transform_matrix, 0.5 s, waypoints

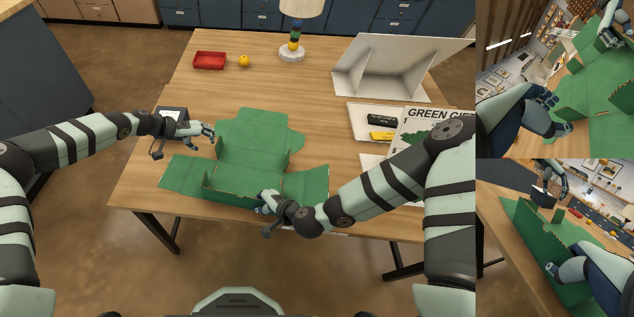R 399 -61 25, 3 37 -93, 97 22 11, 0, tips 22 42 100, 17 49 105, 4 44 102, -10 40 100. L 586 109 103, 11 -33 -94, -30 89 -34, 44, tips 13 -11 104, 18 -67 105, 3 -68 105, -11 -68 102. Base. Head 0 54. Camera 124 -1 665, 58 0 -81, 0 -100 0
right matrix: -0.243 0.970 0.027 0.399 0.905 0.217 0.367 -0.061 0.350 0.113 -0.930 0.025; gripper: 0.000; thumb: 0.022 0.042 0.100; index: 0.017 0.049 0.105; middle: 0.004 0.044 0.102; ring: -0.010 0.040 0.100
left matrix: -0.948 -0.299 0.109 0.586 -0.318 0.890 -0.326 0.109 0.000 -0.344 -0.939 0.103; gripper: 0.044; thumb: 0.013 -0.011 0.104; index: 0.018 -0.067 0.105; middle: 0.003 -0.068 0.105; ring: -0.011 -0.068 0.102
base: 0.000 0.000 0.000
head: 0.000 0.947

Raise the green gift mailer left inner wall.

right matrix: -0.293 0.956 -0.007 0.396 0.894 0.276 0.353 -0.062 0.340 0.097 -0.935 0.053; thumb: 0.019 0.065 0.085; index: 0.017 0.029 0.095; middle: 0.004 0.039 0.099
left matrix: -0.924 -0.383 0.017 0.514 -0.355 0.837 -0.416 0.204 0.145 -0.390 -0.909 0.088; thumb: 0.013 -0.012 0.105; index: 0.018 -0.068 0.105
